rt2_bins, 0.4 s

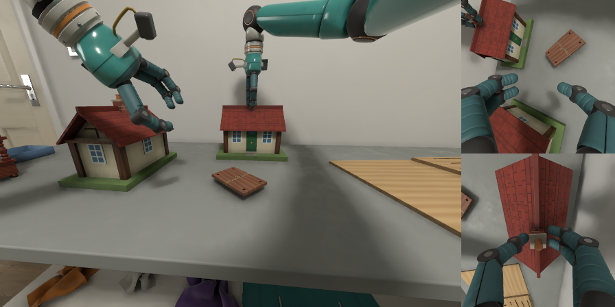R 510 -538 189, 2 -5 -100, 66 -75 5, 30, tips 0 -24 146, 12 23 147, -12 23 147. L 459 -210 165, 0 -70 -71, -64 55 -54, 59, tips 0 39 137, 12 -38 138, -12 -38 138. Base. Head -46 18. Camera 159 -67 184, 66 -68 -31, -72 -70 0

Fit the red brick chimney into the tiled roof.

0 128 128 132 128 128 128 180 128 125 128 128 131 128 128 131 128 128 128 128 128 128 128 136 128 128 128 128 128 128 128 128 128 128 128 128 128 128
